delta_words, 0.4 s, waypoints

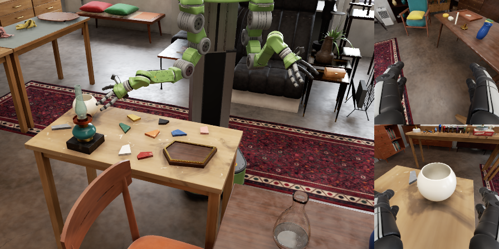R -431 829 1640, -88 48 -3, -3 0 100, 126, tips 18 -88 137, 18 88 138, -18 88 138, -18 -88 138. L 600 662 1571, 58 58 -57, -70 1 -71, 126, tips 18 74 147, 18 -74 147, -18 -74 147, -18 74 147. Base. Camera 1713, 1 51 86, 100 -2 0

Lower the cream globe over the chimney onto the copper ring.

R left 15 down 10 tipaway 0t500503502i500493504m500493504r500506504 L right 0 B500500500
